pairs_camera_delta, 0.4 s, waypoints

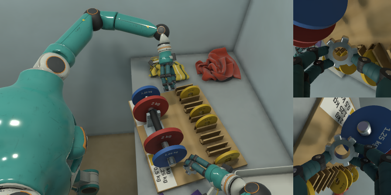R 161 230 754, -45 -6 89, -64 -67 -37, 31, tips 0 -25 144, 12 26 147, -12 19 144. L 107 -52 967, 18 98 -1, 44 -7 90, 30, tips 0 23 144, 12 -29 146, -12 -20 145. Base. Camera 826, -1 -66 -76

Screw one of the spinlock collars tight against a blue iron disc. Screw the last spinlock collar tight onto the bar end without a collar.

R: position x=-31 y=+11 z=-13 rotation rx=+25.5 ry=+2.4 rz=+0.0 grip=-15 thumb thumb_x=+0 thumb_y=+29 thumb_z=-13 index index_x=+0 index_y=-31 index_z=-13 middle middle_x=+0 middle_y=-12 middle_z=-4 | L: position x=-59 y=-12 z=+23 rotation rx=-25.7 ry=-13.2 rz=-1.1 grip=-15 thumb thumb_x=+0 thumb_y=-28 thumb_z=-13 index index_x=+0 index_y=+30 index_z=-11 middle middle_x=+0 middle_y=+15 middle_z=-5 | base forward=+0 left=+0 turn_left=+0.0
